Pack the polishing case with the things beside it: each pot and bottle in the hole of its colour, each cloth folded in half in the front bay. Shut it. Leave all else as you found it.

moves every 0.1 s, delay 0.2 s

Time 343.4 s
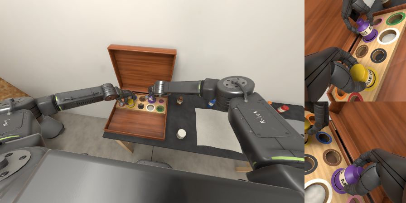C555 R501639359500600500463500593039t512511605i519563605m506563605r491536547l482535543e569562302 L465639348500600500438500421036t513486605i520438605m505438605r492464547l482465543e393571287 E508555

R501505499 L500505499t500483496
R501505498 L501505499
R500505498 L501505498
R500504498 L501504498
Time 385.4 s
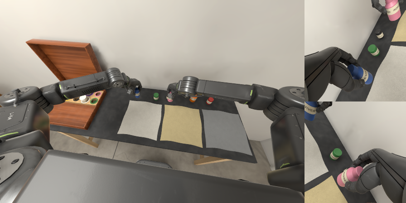C555 R531619345501600500471500596026t513518605i521557605m506557605r492535547l481535543e603559287 L478619353500600501438500421023t513480604i520444605m505445605r492465547l482465543e399567296 E508555

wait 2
B500504500
B500510500
B500518500
B500525500
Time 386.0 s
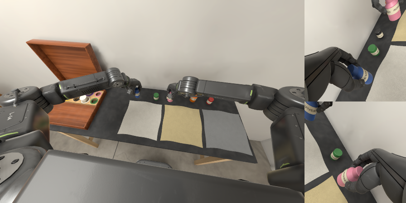C555 R530619345501600500471500596026t513518605i521557605m506557605r492535547l481535543e602559287 L477619353500600500438500421023t513480604i520444605m505445605r491464547l482465543e398567295 E508555

B500532500
B500539500
B500545500
B500550500
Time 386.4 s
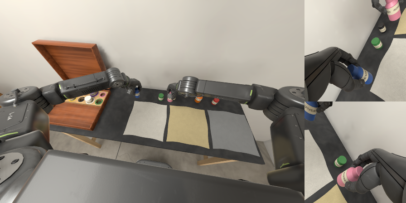C555 R530619345501600500471500596026t513518605i521557605m506557605r492535547l481535543e604559287 L477619353500600500438500421023t513480604i520444605m505445605r491464547l482465543e400567295 E508555

B499555500
B499560500
B500564499
B500566499
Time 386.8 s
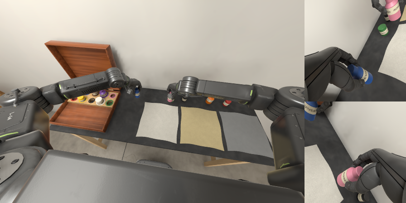C555 R530619345501600500471500596026t513518605i521557605m506557605r492535547l481535543e605559287 L477619353500600500438500421023t513480604i520444605m505445605r491464547l482465543e401567295 E508555

B500568500
B500570500
B500571500
B499570500
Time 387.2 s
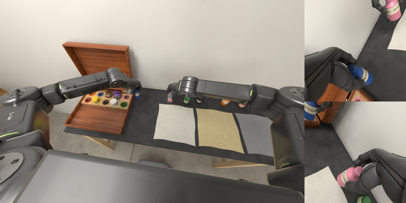C555 R531619345501600500471500596026t513518605i521557605m506557605r492535547l481535543e606559286 L477619353500600500438500421023t513480604i520444605m505445605r491464547l482465543e402567295 E508555

B499568500
B500567500
B500564500
Rt503519495i498490497r499501499 B500561500
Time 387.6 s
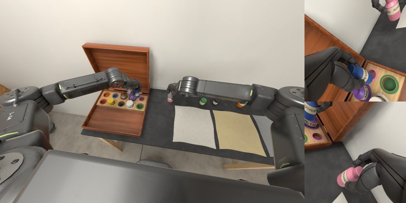C555 R531619345501600500471500596026t513518605i521557605m506557605r492535547l481535543e606559286 L478619353500600500438500421023t513480604i520444605m505445605r491464547l482465543e402567295 E508555

B500556500
B500551500
B500546500
B500540499
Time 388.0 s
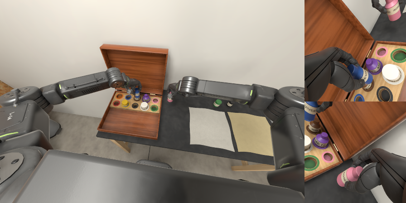C555 R531619345501600500471500596027t514518605i520557605m506557605r491536547l481536542e606559286 L478619353500600500438500421023t513480604i520444605m505445605r491464547l482465543e402567295 E508555

B500534499
B499526500
B500519500
B500512500
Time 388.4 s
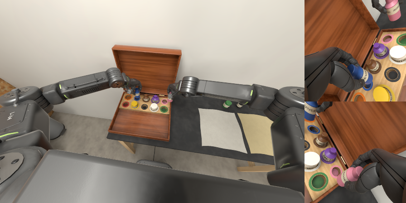C555 R531619345501600500471500596027t514518605i520557605m506556605r491536547l481536542e605559286 L478619353500600500438500421023t513480604i520444605m505445605r491464547l482465543e401567295 E508555

hold
hold
hold
hold
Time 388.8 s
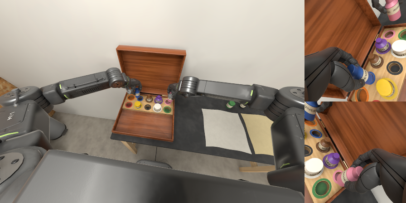C555 R531619345501600500471500596027t514518605i520557605m506556605r491536547l481536542e603559287 L478619353500600500438500422023t513480604i520444605m505445605r491464547l482465543e399567295 E508555

hold
hold
R499500503500499500500 L500500503500501500500
R499501507500498500500 L501501508500502500500
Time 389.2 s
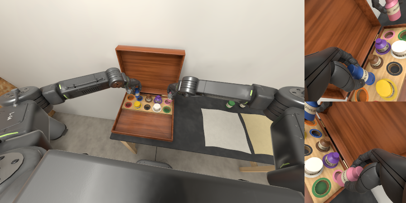C555 R531619345501600500471500596027t514518605i520557605m506556605r491536547l481536542e602559287 L477619353500600500438500421023t513480604i520444605m505445605r491464547l482465543e398567295 E508555

R499504517500495500500t501519495 L502504517500504500500
R498509524500493501500 L503508524500505500500
R497517525500493501500 L502516525500506500500
R497524521500494501500 L502523521500505500500
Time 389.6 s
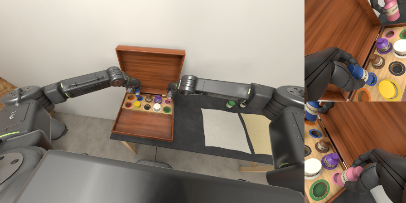C555 R530619348501600500468500595027t514518605i520557605m506557605r491536547l481536542e601559288 L478620356500600500436500423023t513480604i520444605m505445605r491464547l482465543e400568297 E508555

R499529513 L501529513
R500530506 L501530506
R500527501 L500528501
R500523499 L500523499
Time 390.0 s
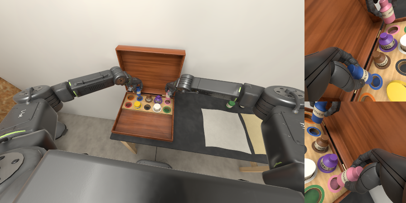C555 R529627355500600499463501593027t514518605i520557605m506557605r491536547l481536542e597561290 L478627362500600499432500426023t513480604i520444605m505445605r491464547l482465543e404570299 E508555

R500517498 L500517499
R501511499 L500511499
hold
R501502499
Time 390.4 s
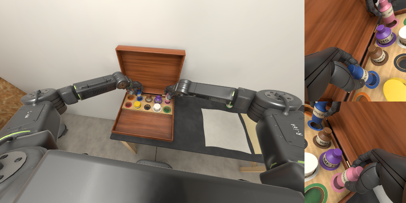C555 R529634355500600500462500593027t514518605i520557605m506557605r491536547l481536542e596566290 L478634363500600500432500426023t513480604i520444605m505445605r491464547l482465543e406574299 E508555

Rt500519495
hold
hold
Lt503482495i499510497m499508497
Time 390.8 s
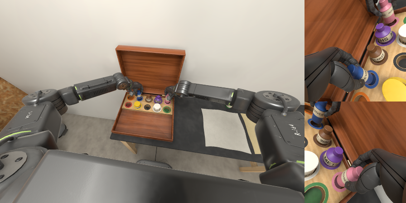C555 R529635355500600500462500593026t513518605i520557605m506557605r491536547l481536542e595567290 L478635363500600500432500426023t513480604i520444605m505445605r491464547l482465543e406574299 E508555

R501499498 L501499498
L501500497
R502500497 L501501497
R501502498 L501502497
